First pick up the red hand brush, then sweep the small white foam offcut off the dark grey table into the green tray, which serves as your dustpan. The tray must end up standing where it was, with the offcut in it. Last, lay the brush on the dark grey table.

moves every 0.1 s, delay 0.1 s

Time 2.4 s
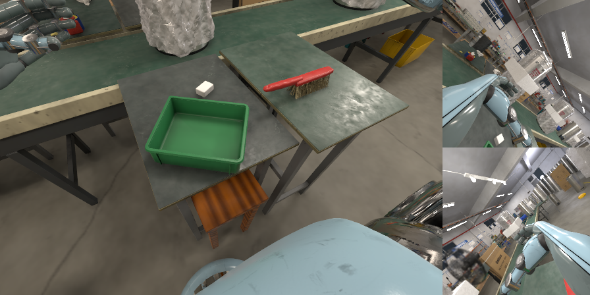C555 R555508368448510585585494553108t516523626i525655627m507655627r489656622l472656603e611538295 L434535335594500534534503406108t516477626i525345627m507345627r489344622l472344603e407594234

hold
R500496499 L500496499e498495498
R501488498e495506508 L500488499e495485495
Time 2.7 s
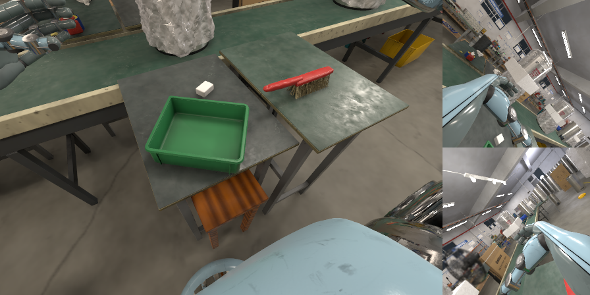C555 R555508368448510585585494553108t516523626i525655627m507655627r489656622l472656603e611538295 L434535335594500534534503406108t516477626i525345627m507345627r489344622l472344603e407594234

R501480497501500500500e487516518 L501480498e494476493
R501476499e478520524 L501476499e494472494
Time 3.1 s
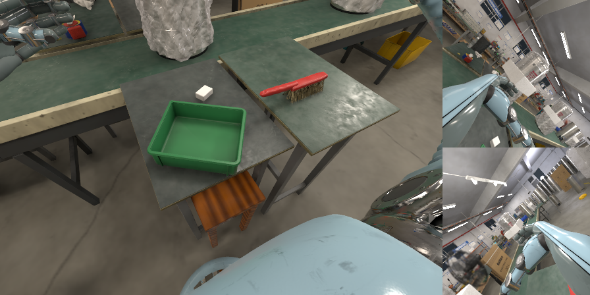C555 R555505369448509585585494553108t516523626i525655627m507655627r489656622l472656603e604550304 L433532337594500534534503406108t516477626i525345627m507345627r489344622l472344603e403592234

R498483501e458523523 L499483501e498476494
R498489501500500500500e452526518 L499489501e500480491
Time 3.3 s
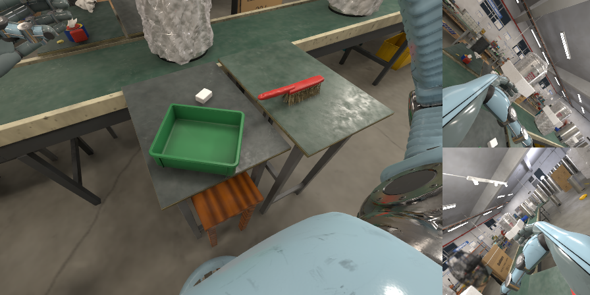C555 R554505371448509585585494553108t516523626i525655627m507655627r489656622l472656603e596559311 L432532338594499534534503406108t516477626i525345627m507345627r489344622l472344603e402591235

R498496501e456525513 L499497501e500489493
R499500501e475515506
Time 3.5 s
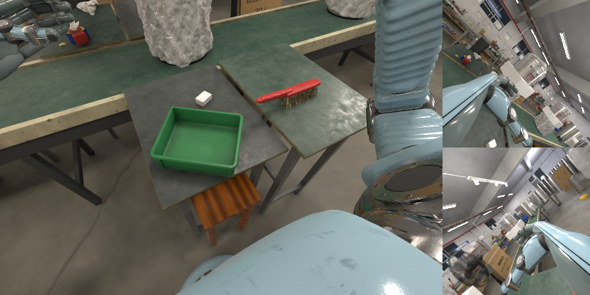C555 R553507373448510585585494553108t516523626i525655627m507655627r489656622l472656603e585569317 L431534340594500534534503406108t516477626i525345627m507345627r489344622l472344603e401590234

R500501501
L501498499
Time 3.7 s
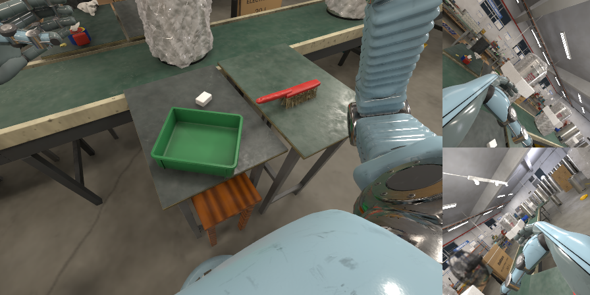C555 R552508373448510585585494553108t516523626i525655627m507655627r489656622l472656603e579573318 L431536340594500534534502406108t516477626i525345627m507345627r489344622l472344603e401589233

hold
hold
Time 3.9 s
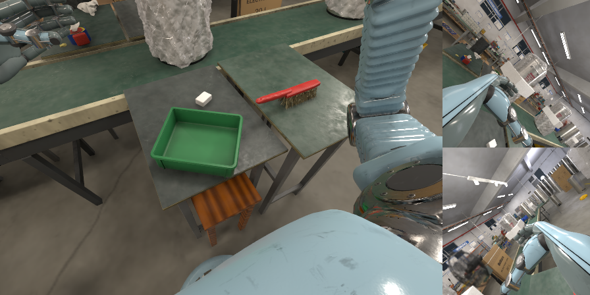C555 R552508373448509585585494553108t516523626i525655627m507655627r489656622l472656603e578573318 L431535340594500534534503406108t516477626i525345627m507345627r489344622l472344603e401589233

Rr500496501
Rr499466504l501485510
Ri501500500r500426486l505444515
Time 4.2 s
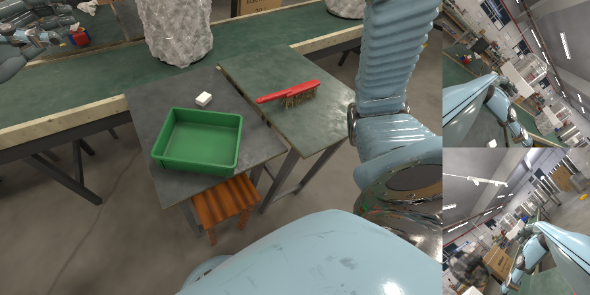C555 R552508373448509585585494553108t516523626i525655627m507655627r489655623l472656603e578573318 L431535340594500534534503406108t516477626i525345627m507345627r489344622l472344603e401589233

Rr501421459l508414489
Rr501450453l506429455
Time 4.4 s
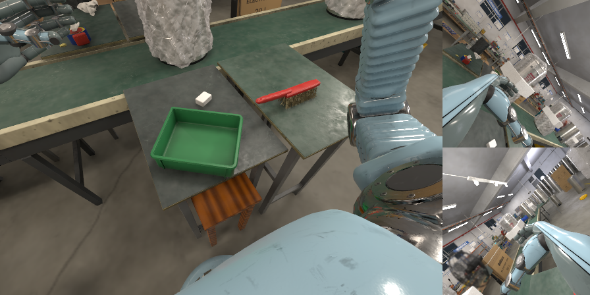C555 R552508373448509585585494553108t516523626i525655627m507655627r488615624l474632616e578573318 L431535340594500534534503406108t516477626i525345627m507345627r489344622l472344603e401589233

Rr501482470l503465452
Rr501495486l501493473
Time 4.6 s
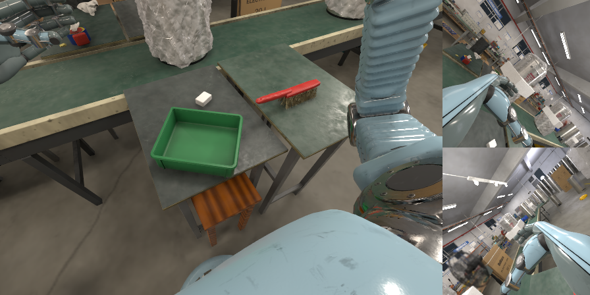C555 R552508373448509585585494553108t516522627i526655627m507655627r489568587l479567594e578573318 L431535340594500534534503406108t516477626i525345627m507345627r489344622l472344603e401589233

Rt500499499r501498494
Rt500500499l502500497
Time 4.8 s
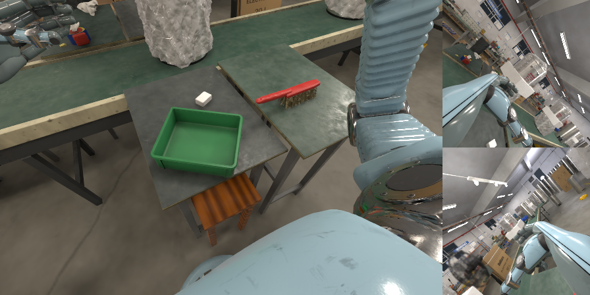C555 R552508373448509585585494553108t516523627i526655627m507655627r490564576l479560570e578573318 L431535340594500534534503406108t516477626i525345627m507345627r489344622l472344603e401589233

R500501500500499499500t500507501i500490500m500491500r500500498l501500495 L501501499t500493501i500510500m500509500r500509500l500505503
R501503502499499497500t500509502i500488500m500488500 L503503499501500502500t500491502i500512500m500512500r500512500l500509503
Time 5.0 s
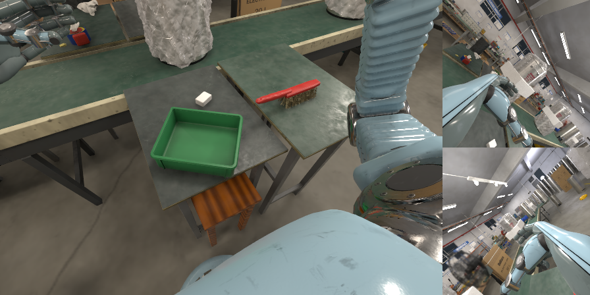C555 R553508373448509585585494553108t516524626i526655627m507655627r490563573l479560567e578573318 L431535340594500534534503406108t516477626i525345627m507345627r489344622l472344603e401589233

R502507504498498494500t500511500i500488500m500488500 L505505498501501505500t500489500i500512500m500512500r500512500l500511502
R503512506498495490500t500507500i500495500m500495500 L508509496502501508500t500490500i500512500m500512500r500512500l500512500
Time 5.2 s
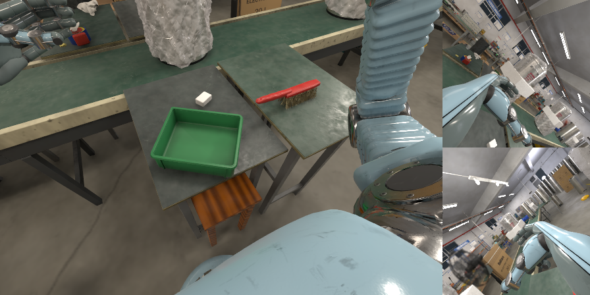C555 R553509373447511584584492554101t516529627i526646628m506647627r490563572l479560564e579574317 L432536340594501534534504406102t516472627i525354627m506353627r489352622l472350607e401590233

R504517507498494486500i500495500m500495500 L511513495503501511500t500489500i500505500m500505500r500505500l500504499
R505519506497494485500i500496500m500495500 L513514494503501512500i500505500m500505500r500505500l500504499
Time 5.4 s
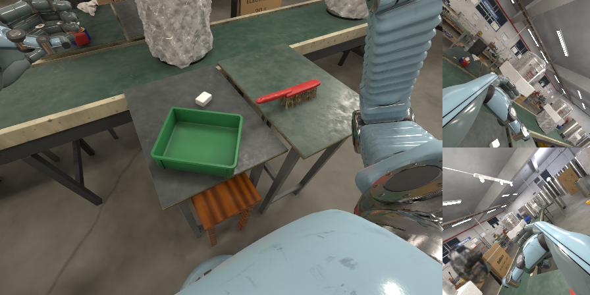C555 R553512375445517582581487557089t516536627i526641627m506642627r490563572l479560563e582577314 L433538339594506533533507406088t516465627i525361627m506360627r489359622l472358607e401590232

R504519505497493484500 L513514494502501512500m500503500
R503519503497493484500t500503499 L513514494503502512500t500504500m500501500
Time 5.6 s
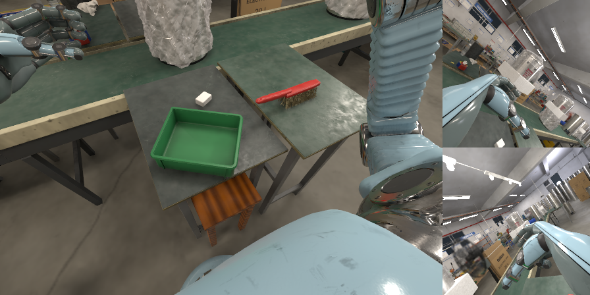C555 R554517376444525579576479561088t516534628i526639627m506639627r490563572l479560563e586580308 L436542338594514533531512406081t516461629i525363627m506363627r489362622l472360606e401591230

R503520501497494484500 L513515494503502512500t500500499m500501500r500501500
R502520500497494484500t500502500e520504473 L513515495503501512500t500497499i500502500m500501500
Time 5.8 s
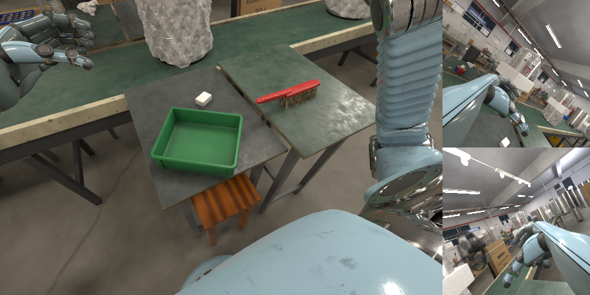C555 R554521377444534575570471566085t516536627i526638627m506637627r490563572l479560563e590582302 L439545336592522532529517406077t516459628i525365627m506365627r489364622l473362606e401591228

R501519499497493484500 L514515495503502512500t500490500i500506501m500504500
R502519499496493484500t500504500 L514515494502502512500t500486501i499510501m500505500
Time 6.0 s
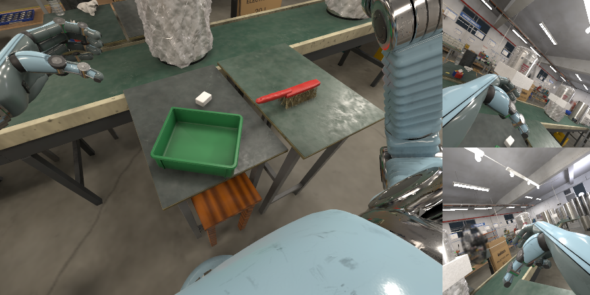C555 R555526377445543572562464570084t516537627i526637627m506637627r490563572l479560563e594583296 L442549335590530532526522406078t516460628i525366627m506365627r489364622l473362606e402592227

R502519500496494485500t500501500i500498500m500499500r500500499l501500499 L513514494503501512500t500501500i500498500m500499500
R501519502497494485500t500501500i500499500m501500500 L513515494503501512500t500505499
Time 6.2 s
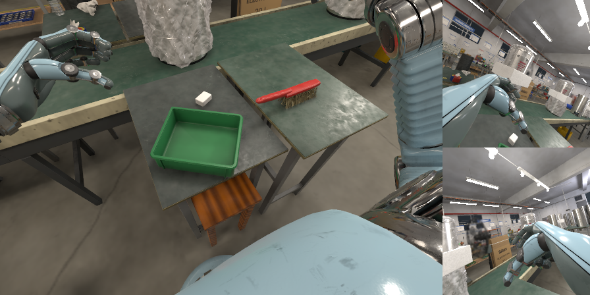C555 R555531377447552567553459574083t516538627i526637627m506637627r490563572l479560563e598583290 L445553334587538531522526406065t516452628i524371628m506368627r489364622l472362606e402592225

R501519503497493484500t500501500i500501500 L513515494503502512500m500497500
R502520503497493484500i500501500m500501500 L514515494503502512500
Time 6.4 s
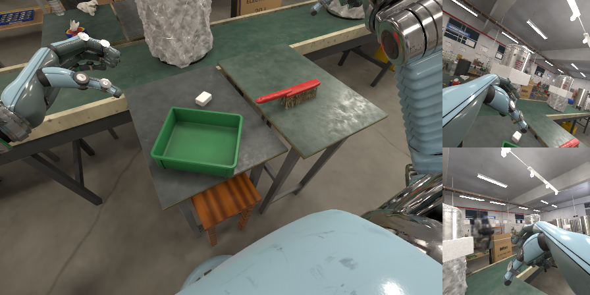C555 R556536377451560563544455577081t516539627i526636627m507637627r490563571l479560563e601583286 L448557333583545532519530407071t516454628i525368628m506366627r489364622l472362606e402593224

R502520503497494484500r500500501 L514515494502502512500
R501520504497494484500e514486485 L514515494502501512500
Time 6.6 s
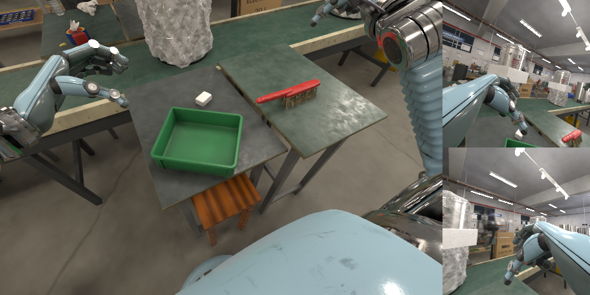C555 R556541378456567559534451581081t516540627i526637627m507637627r490563571l479560563e605581281 L451560332579552532515534407074t516456628i525366628m506366627r489364622l472362606e402593222

R501520504497493484500 L514515494503501512500
R501520503496493484500 L514515494503502512500
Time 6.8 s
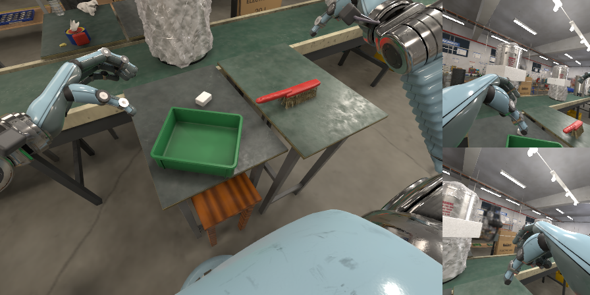C555 R557546378462574556524450583081t516540627i526637627m507637627r491563572l479560563e608578278 L454564330574559532511537408074t516456628i525366628m506366627r489364622l472362606e402594221

R501521503496494485500 L514515494503502512500
R501520504497494485500 L514516495503502512500
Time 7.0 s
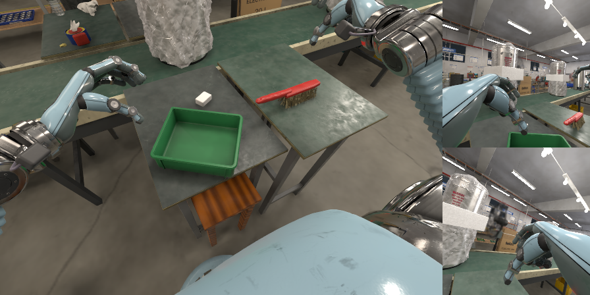C555 R557551379469580551512450586081t516540627i526637627m507638627r491563572l479560563e611575276 L457568329569565533506540408074t516456628i525366628m506366627r489364622l472362606e403594220

R501520503497493484500 L514515494502502512500
R501521503496493484500 L514515494502501512500
